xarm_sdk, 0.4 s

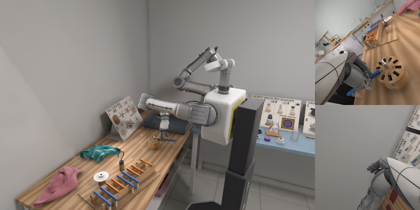R 440 -543 653, 95 -30 8, -24 -88 -42, 104, tips 9 -10 133, 25 112 135, 7 113 135, -11 113 131. L 472 35 79, -8 7 -99, 55 -83 -11, 4, tips 17 -40 134, 26 -60 135, 7 -61 136, -11 -47 60. Base. Camera -325 1138 893, 57 -74 -36, -79 -61 0
right.set_servo_cartesian([440.3, -543.3, 653.0, -79.6, -64.9, -116.8])
right.set_gripper_position(850)
right.move_thumb(8.8, -10.0, 133.1)
right.move_index(24.9, 112.3, 134.9)
right.move_middle(6.5, 112.7, 135.3)
right.move_ring(-11.4, 113.1, 131.3)
left.set_servo_cartesian([472.5, 35.2, 78.6, -173.9, 1.7, 33.9])
left.set_gripper_position(35)
left.move_thumb(16.8, -40.0, 134.0)
left.move_index(26.0, -60.3, 135.4)
left.move_middle(6.5, -60.7, 135.7)
left.move_ring(-11.0, -46.6, 60.3)
base.move(0.0, 0.0, 0.0)

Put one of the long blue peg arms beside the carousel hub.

right.set_servo_cartesian([440.1, -543.0, 653.2, -79.5, -65.0, -116.9])
right.move_thumb(8.8, -9.9, 133.1)
right.move_index(24.9, 112.2, 134.9)
left.set_servo_cartesian([472.6, 35.4, 78.4, -174.0, 1.7, 33.9])
left.set_gripper_position(89)
left.move_thumb(16.6, -35.5, 134.2)
left.move_index(25.8, -64.5, 135.5)
left.move_middle(7.5, -64.8, 135.0)
left.move_ring(-11.0, -46.0, 60.5)
